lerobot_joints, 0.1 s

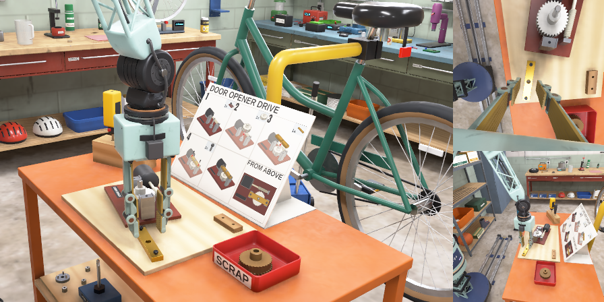R joints -12 38 118 0 24 115, 682 133 922, 0 0 -100, 97 -22 0, 46. Torso joints 159. Camera 167 -768 1474, 59 73 -35, 79 -62 4
{"j1.pos": -11.6, "j2.pos": 37.9, "j3.pos": 118.2, "j4.pos": -0.1, "j5.pos": 23.9, "j6.pos": 114.5, "grip.pos": 26, "t1.pos": 158.7}

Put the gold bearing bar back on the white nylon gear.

{"j1.pos": -11.6, "j2.pos": 39.3, "j3.pos": 118.4, "j4.pos": -0.1, "j5.pos": 22.3, "j6.pos": 114.6, "grip.pos": 26, "t1.pos": 158.6}
